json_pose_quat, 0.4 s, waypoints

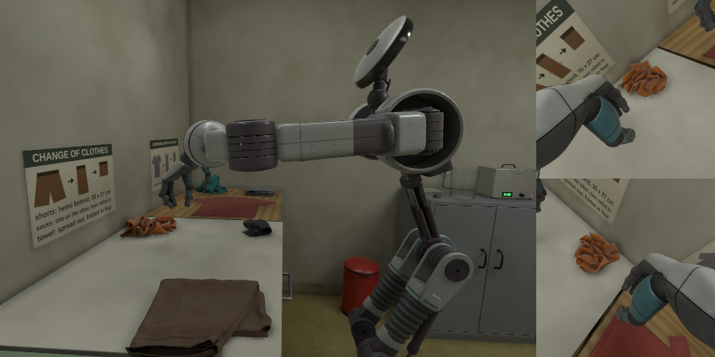R 841 -357 1007, -8 0 -100, 97 23 -7, 40, tips 21 28 153, 30 88 155, 6 88 154. L 821 -28 1005, -11 2 -99, -97 20 11, 40, tips 21 -28 153, 29 -88 155, 6 -88 155. Base. Camera 429 1073 1291, 5 -99 -16, -100 -5 2
{"right": {"position": [0.841, -0.357, 1.007], "rotation": [0.030, -0.619, -0.785, 0.024], "gripper": 0.040, "thumb": [0.021, 0.028, 0.153], "index": [0.030, 0.088, 0.155], "middle": [0.006, 0.088, 0.154]}, "left": {"position": [0.821, -0.028, 1.005], "rotation": [0.035, 0.633, -0.772, -0.042], "gripper": 0.040, "thumb": [0.021, -0.028, 0.153], "index": [0.029, -0.088, 0.155], "middle": [0.006, -0.088, 0.155]}, "base": [0.000, 0.000, 0.000]}

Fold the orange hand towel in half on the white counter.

{"right": {"position": [0.869, -0.342, 1.007], "rotation": [0.032, -0.629, -0.776, 0.029], "thumb": [0.022, 0.027, 0.153], "index": [0.030, 0.089, 0.155]}, "left": {"position": [0.861, -0.006, 1.006], "rotation": [0.025, 0.603, -0.796, -0.033], "thumb": [0.021, -0.027, 0.153]}}
